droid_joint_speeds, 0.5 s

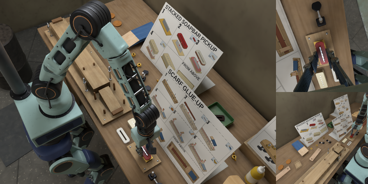R joints 31 29 -29 123 25 34 12, 255 -332 55, 0 0 -100, -100 0 0, 28. Torso joints 382. Base. Camera -23 -699 1110, 32 49 -81, 85 -53 1

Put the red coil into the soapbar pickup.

[0.00, 0.00, 0.00, 0.00, 0.00, 0.00, 0.00, 0.67, 0.000, 0.000, 0.000, 0.000]
